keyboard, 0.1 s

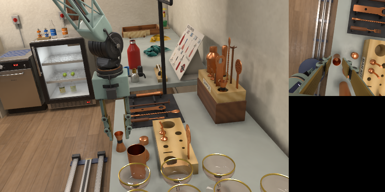R -141 534 825, 0 100 0, 100 0 8, 48. Camera 613, -4 43 90, 100 8 0

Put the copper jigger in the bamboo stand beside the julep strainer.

> x28
